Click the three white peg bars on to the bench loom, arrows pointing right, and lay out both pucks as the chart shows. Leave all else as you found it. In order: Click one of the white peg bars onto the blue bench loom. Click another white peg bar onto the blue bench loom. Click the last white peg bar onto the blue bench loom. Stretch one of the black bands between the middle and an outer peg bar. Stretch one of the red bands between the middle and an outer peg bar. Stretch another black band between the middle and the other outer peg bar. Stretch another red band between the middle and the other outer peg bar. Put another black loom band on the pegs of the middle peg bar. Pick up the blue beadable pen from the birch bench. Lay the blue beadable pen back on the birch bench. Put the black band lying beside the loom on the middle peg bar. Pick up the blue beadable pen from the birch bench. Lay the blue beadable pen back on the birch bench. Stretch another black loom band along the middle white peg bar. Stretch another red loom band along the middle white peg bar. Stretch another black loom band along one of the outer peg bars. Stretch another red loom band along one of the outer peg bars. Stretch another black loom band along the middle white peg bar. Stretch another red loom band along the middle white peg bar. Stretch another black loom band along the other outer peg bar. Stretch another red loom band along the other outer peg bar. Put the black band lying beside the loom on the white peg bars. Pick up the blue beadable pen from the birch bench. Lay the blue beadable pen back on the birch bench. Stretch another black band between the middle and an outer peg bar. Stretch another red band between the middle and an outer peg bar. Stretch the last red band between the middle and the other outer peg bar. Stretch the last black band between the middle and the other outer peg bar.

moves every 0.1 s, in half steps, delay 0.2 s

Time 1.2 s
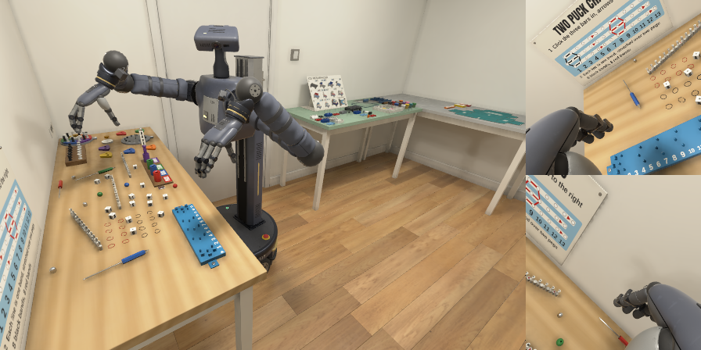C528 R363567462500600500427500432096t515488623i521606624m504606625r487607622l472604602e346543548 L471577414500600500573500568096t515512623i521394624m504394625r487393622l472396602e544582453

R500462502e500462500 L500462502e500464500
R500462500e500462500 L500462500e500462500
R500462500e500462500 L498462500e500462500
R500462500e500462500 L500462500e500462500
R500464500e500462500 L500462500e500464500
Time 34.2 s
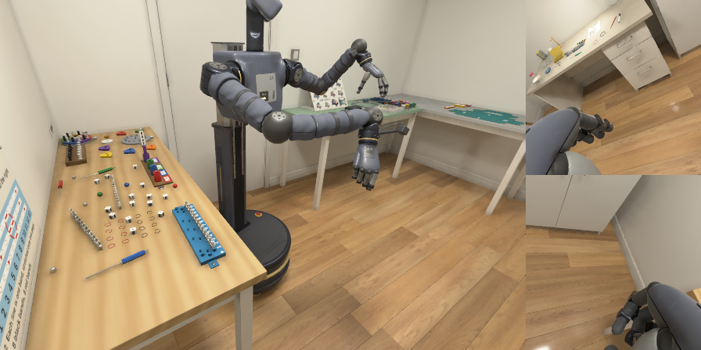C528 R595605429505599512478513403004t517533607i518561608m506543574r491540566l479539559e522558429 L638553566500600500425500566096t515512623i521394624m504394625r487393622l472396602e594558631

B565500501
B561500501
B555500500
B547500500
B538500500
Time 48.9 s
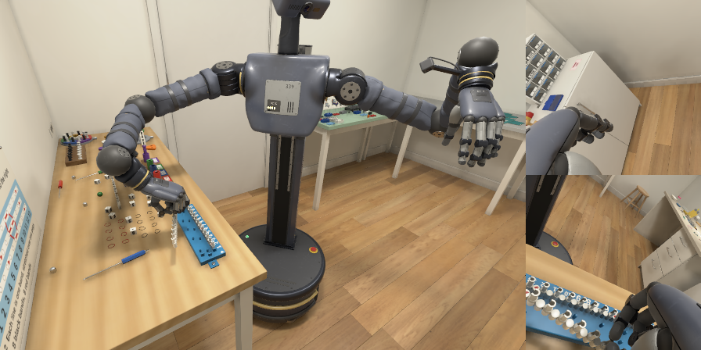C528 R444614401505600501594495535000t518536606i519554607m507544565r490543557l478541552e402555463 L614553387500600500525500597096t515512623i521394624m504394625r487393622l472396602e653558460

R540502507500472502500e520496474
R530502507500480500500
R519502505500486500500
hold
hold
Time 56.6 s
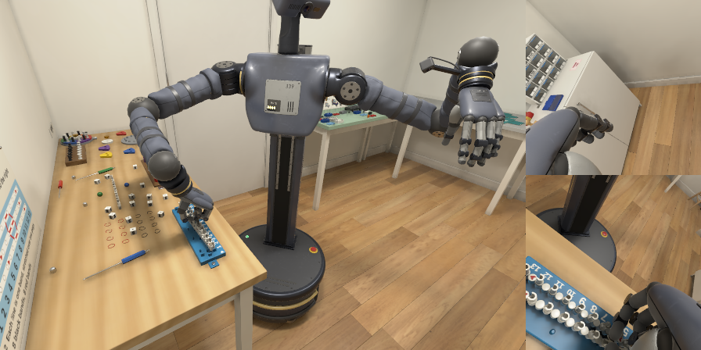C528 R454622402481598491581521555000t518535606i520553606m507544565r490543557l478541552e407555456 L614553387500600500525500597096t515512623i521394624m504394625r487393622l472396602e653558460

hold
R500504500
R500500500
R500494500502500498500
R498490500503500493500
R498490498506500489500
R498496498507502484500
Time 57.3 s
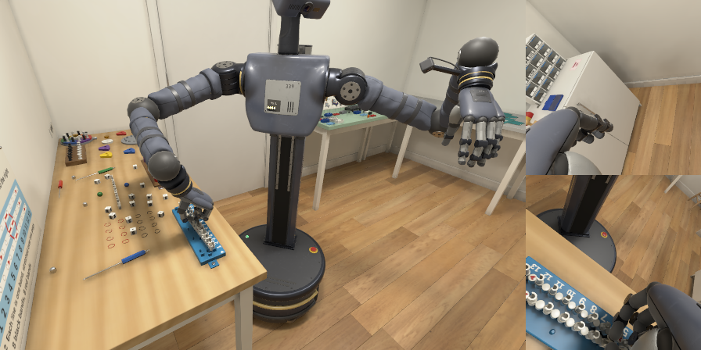C528 R454622402482598492581520555000t518536606i520553607m507544565r490543557l478541552e407554456 L614553387500600500525500597096t515512623i521394624m504394625r487393622l472396602e653558460

R500498498509502482500
R498498498509502482500
R498498500509500482500
R498498500507500484500
R498498500506500487500
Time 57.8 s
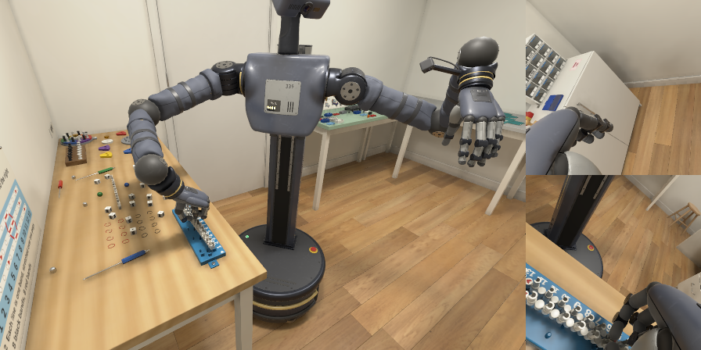C528 R454621402497600499583503555000t518536606i520553607m507544565r490543557l478541552e408557456 L614553387500600500525500597096t515512623i521394624m504394625r487393622l472396602e653558460

R500500500504500491500
R500500500503500495500
hold
hold
hold
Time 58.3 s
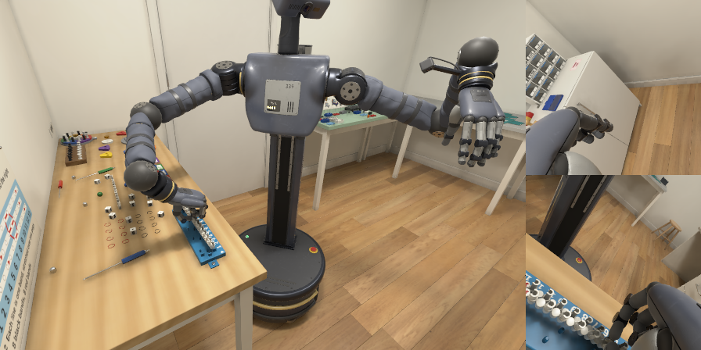C528 R454620402505600504583493555000t518536606i520554607m507544565r490543557l478541552e408558456 L614553387500600500525500597096t515512623i521394624m504394625r487393622l472396602e653558460

R500500500498500502500
R500500500497502505500
R500500500495502507500
R500500502494502509500
R502502502492502512500e491488506
R502502502492502512500
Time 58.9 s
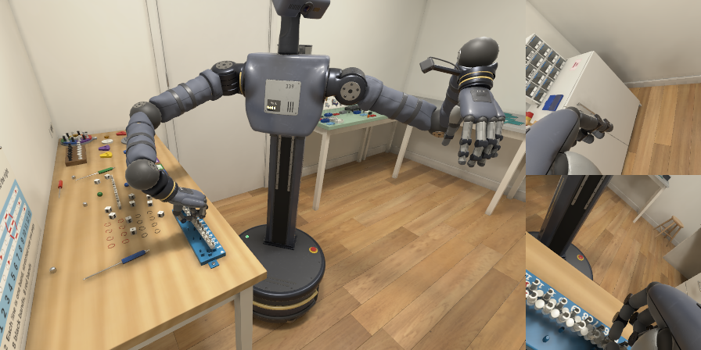C528 R454620402502600501584498554000t518536606i520554607m507544565r490543557l478541552e407558457 L614553387500600500525500597096t515512623i521394624m504394625r487393622l472396602e653558460

R502500500492502512500
R500500500492502512500
R500502502492502514500
R500502502492502512500
R500500500494502509500
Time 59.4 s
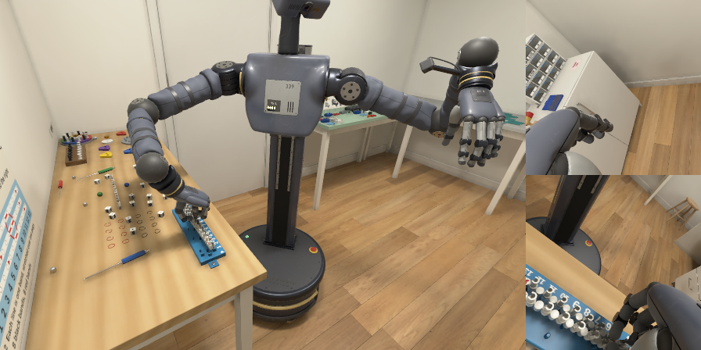C528 R454621402491599494584511552000t518536606i520554607m507544565r490543557l478541552e406555458 L614553387500600500525500597096t515512623i521394624m504394625r487393622l472396602e653558460

R500500500495502507500
hold
hold
Rt501504498i499498500
hold
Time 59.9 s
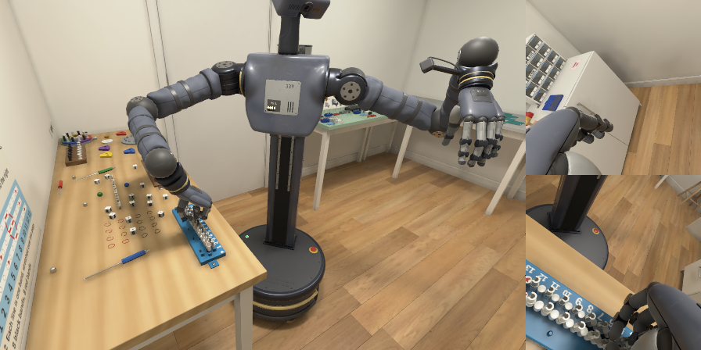C528 R454621402484598489584519550000t518536606i520554607m507544565r490543557l478541552e405554458 L614553387500600500525500597096t515512623i521394624m504394625r487393622l472396602e653558460

hold
hold
hold
R500502500500502500500
hold
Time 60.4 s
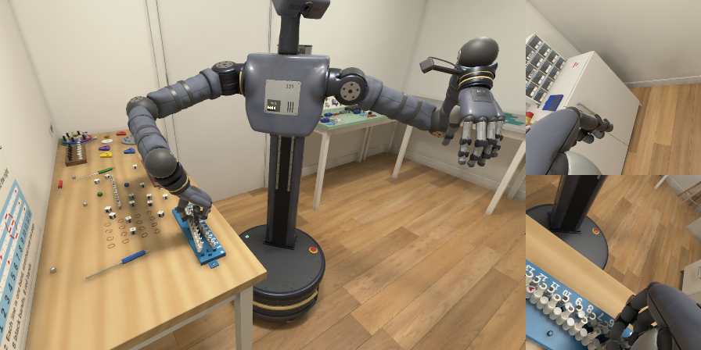C528 R454621402484598490584519550000t518537606i519554609m507544565r490543557l478541552e405554458 L614553387500600500525500597096t515512623i521394624m504394625r487393622l472396602e653558460

R500500500500502500500i501496498
R500500500500502500500
hold
hold
R498498500503498495500
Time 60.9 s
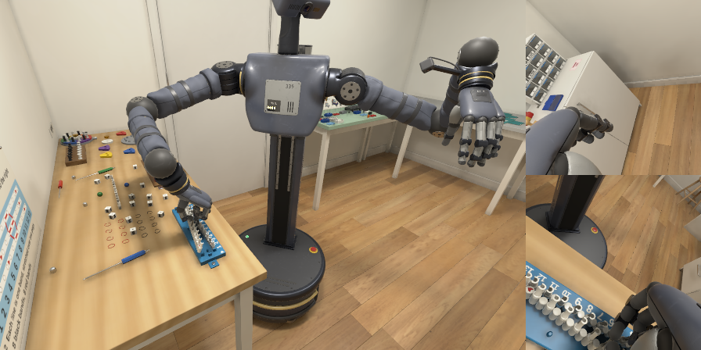C528 R454621402484598490585519549000t518537606i519554609m507544565r490543557l478541552e405555458 L614553387500600500525500597096t515512623i521394624m504394625r487393622l472396602e653558460

R498496498506496491500
R495492497512492486500
R495492495515488481500
R493492495516486479500
R493492493516486479500
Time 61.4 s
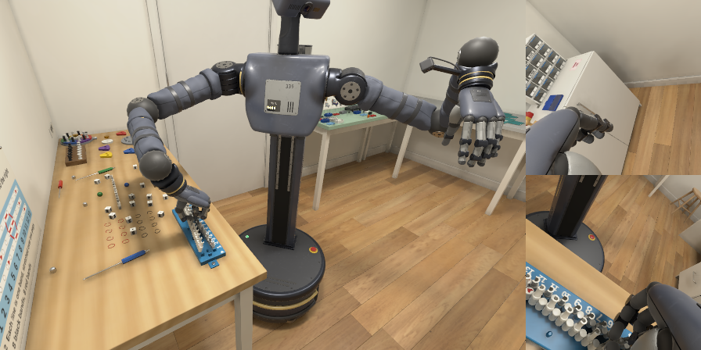C528 R453620402492600495584509553000t518537606i519554609m507544565r490543557l478541552e407556456 L614553387500600500525500597096t515512623i521394624m504394625r487393622l472396602e653558460

R487494486513490483500
R484496479510492488500
R478500469507496495500
R475502462
R475508464500500500500
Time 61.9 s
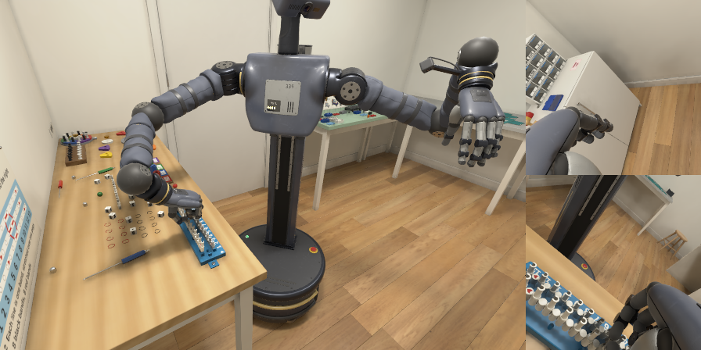C528 R451619399507599508578489561000t518537606i519554609m507544565r490543557l478541552e414558449 L613553387500600500525500597096t515512623i521394624m504394625r487393622l472396602e653558460

R480514469
R486522478
R492526487
R495526495
R497522496t500502499i501496497
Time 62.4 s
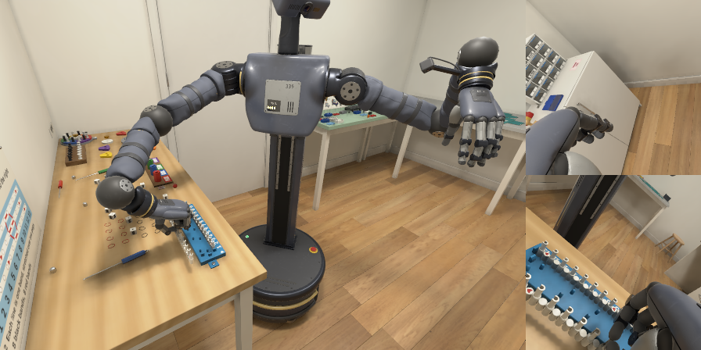C528 R446622391508599508578488561000t518537606i519554609m507544565r490543557l478541552e423559443 L614553387500600500525500597096t515512623i521394624m504394625r487393622l472396602e653558460

R500516498
R500510500
hold
hold
R500500500
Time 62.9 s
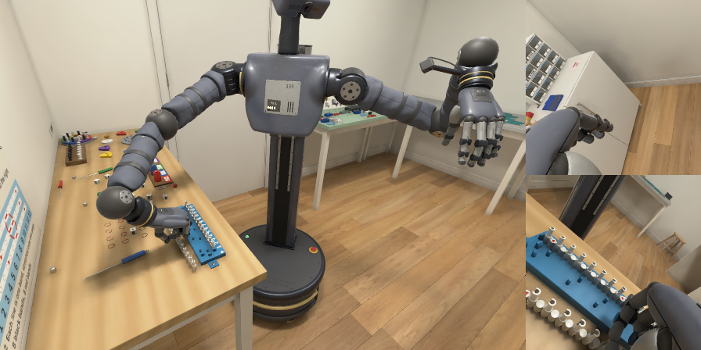C528 R445627390508599508578489561000t518536606i520554608m507544565r490543557l478541552e426560442 L614553387500600500525500597096t515512623i521394624m504394625r487393622l472396602e653558460

hold
Ri500497498
Rt500501500i500499500
Rt500499500i500501500
Rt500498500i500502500
Rt500496501i500504500
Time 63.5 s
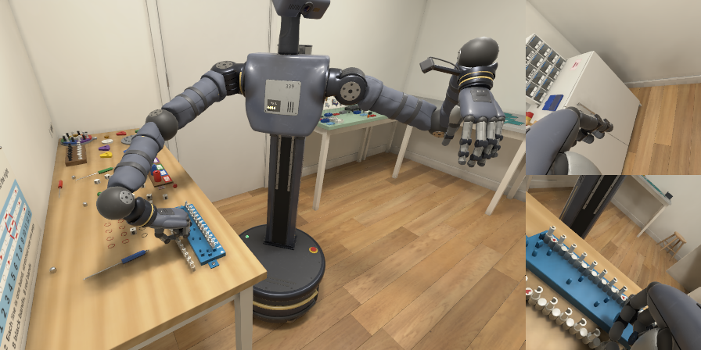C528 R445627390508599508578489561000t518536606i519554608m507544565r490543557l478541552e426560442 L614553387500600500525500597096t515512623i521394624m504394625r487393622l472396602e653558460

Rt500497500i499507500m500499503r500498502l500499502
Rt500499500m500500506r500498504
Rm500500506r500499503l500499505
Rm500500506r500499506
hold
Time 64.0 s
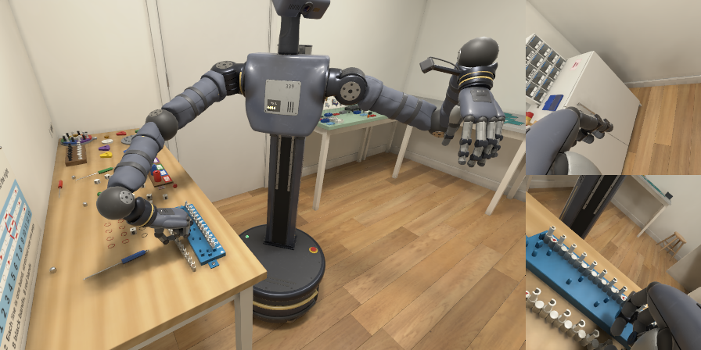C528 R445627390508599508578489561004t518533606i518561608m507544569r490541560l478540554e426560442 L614553387500600500525500597096t515512623i521394624m504394625r487393622l472396602e653558460

Rr500500504l501500502
Rr500500502
Rl500500502e496490501
R500498502496502503500
R500496502493502505500
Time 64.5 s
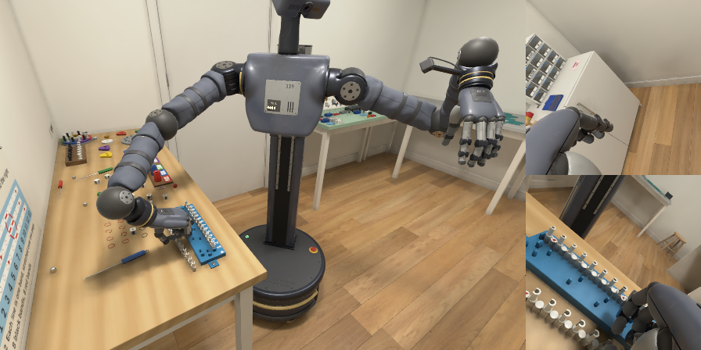C528 R445627390508599508578489561004t518533606i518561608m507544574r490540565l479540558e425560441 L614553387500600500525500597096t515512623i521394624m504394625r487393622l472396602e653558460

R501498504494502503500l501499501
hold
R500500500
hold
hold
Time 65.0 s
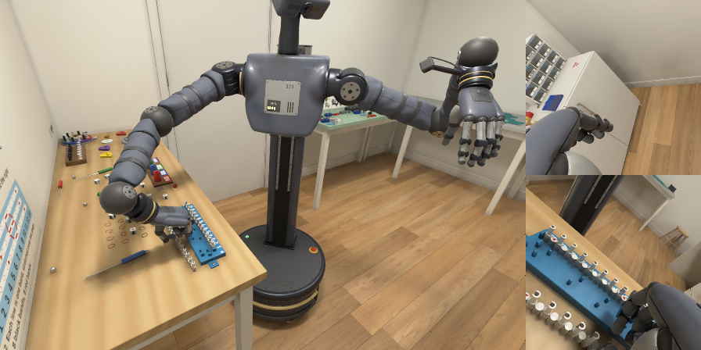C528 R445627390505600505579493561004t518533606i518561608m507544574r490540566l479539560e421559444 L613553387500600500525500597096t515512623i521394624m504394625r487393622l472396602e653558460

R500502500
R498504500498502500500
R498504498
R496502499500502500500
R498502500
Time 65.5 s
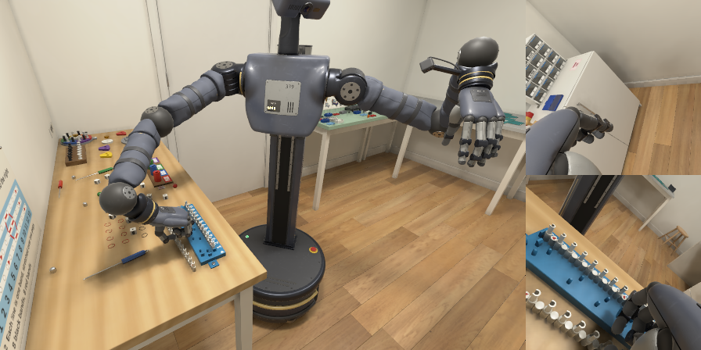C528 R445627390505600504580493560004t518533606i518561608m507544574r490540566l479539560e421559444 L614553387500600500525500597096t515512623i521394624m504394625r487393622l472396602e653558460

hold
Rt499504500i500496500
Ri500495500
Ri500495500
Rt500502500i500495500m499500501
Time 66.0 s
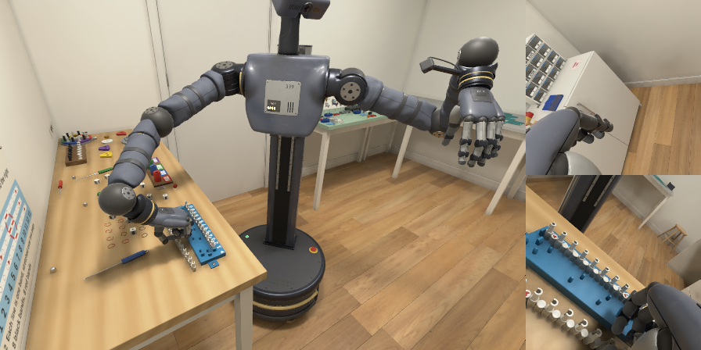C528 R445628390505600504580493560002t518535606i518559608m507544574r490540566l479539560e421559444 L614553387500600500525500597096t515512623i521394624m504394625r487393622l472396602e653558460

Ri501495500
Rt501502500i501495500
Rt500499498i500498498l500500499
Rt500502497i500497497m500500497r500500497l500500497
hold
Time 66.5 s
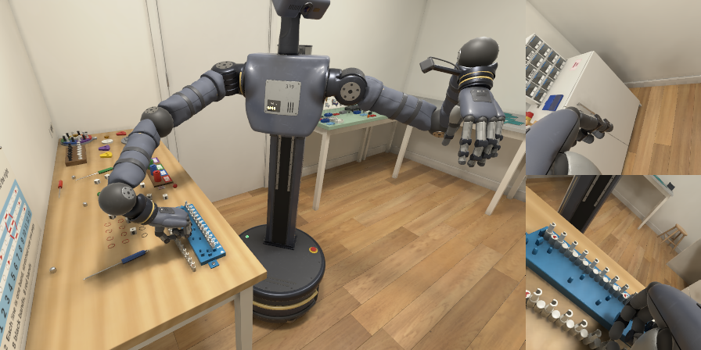C528 R445627390505600504580493560000t517537607i519554609m506543574r490540566l479539560e421559444 L614553387500600500525500597096t515512623i521394624m504394625r487393622l472396602e653558460

Rt501505498i501496498m500500497r500500497l501500497
Rt501504499i501497499m500500497r500500497l501501497
Rt500503499i500498499m500500497
Rm500500497r500501498l500501499
R500498500t500502499
